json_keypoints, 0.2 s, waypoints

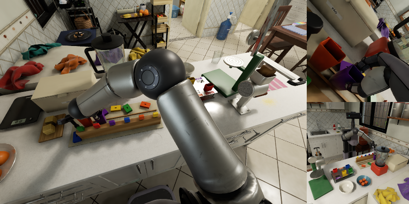R 504 139 82, 0 0 -100, 100 -5 0, 21, tips 13 22 104, 20 55 106, 6 56 105, -8 34 55. Base. Head -16 50. Camera 125 -22 563, 61 -18 -77, -28 -96 0
{"arm": {"points": [503.5, 139.0, 201.9, 483.3, 140.5, 81.9, 524.3, 138.2, 82.0], "thumb": [12.9, 21.8, 104.4], "index": [20.1, 55.2, 105.5], "middle": [5.6, 55.7, 105.3], "ring": [-8.3, 33.9, 54.8]}, "base": [0.0, 0.0, 0.000], "head": [-0.283, 0.880]}

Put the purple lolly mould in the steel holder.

{"arm": {"points": [504.0, 137.9, 225.3, 491.7, 139.0, 105.2, 516.9, 137.6, 105.3], "thumb": [13.9, 39.5, 98.7], "index": [19.1, 47.4, 102.7], "middle": [4.7, 48.7, 102.3], "ring": [-8.3, 34.0, 51.8]}, "base": [-0.2, -0.1, 0.000]}
